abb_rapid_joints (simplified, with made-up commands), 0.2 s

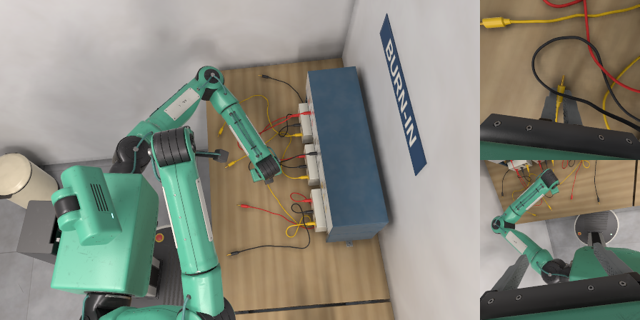R joints 128 -1 -60 83 -53 103 -83, 314 147 650, -3 26 -97, 11 -96 -26, 110. L joints 63 59 -88 112 65 -89 165, 476 350 16, -8 22 -97, 94 33 0, 12. Torso joints 707. Base. Camera 529 -246 1611, -9 38 -92, 100 5 -8
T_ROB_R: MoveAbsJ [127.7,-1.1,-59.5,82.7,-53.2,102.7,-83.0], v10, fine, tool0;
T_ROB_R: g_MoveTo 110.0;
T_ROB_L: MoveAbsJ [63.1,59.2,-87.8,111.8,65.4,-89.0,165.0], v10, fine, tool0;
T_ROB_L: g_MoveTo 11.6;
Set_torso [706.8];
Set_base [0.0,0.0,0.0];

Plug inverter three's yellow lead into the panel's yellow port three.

T_ROB_L: g_MoveTo 0.0;
